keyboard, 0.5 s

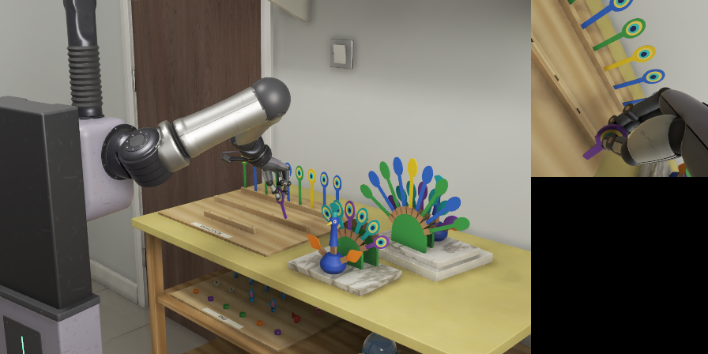R 33 551 1774, 18 97 -14, 70 -3 71, 0, tips 13 35 104, 20 44 105, 6 44 105, -9 36 48. Base. Camera 660, 0 27 96, 100 1 0

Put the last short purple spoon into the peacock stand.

> d43 r5 s97 k13 q1 l15
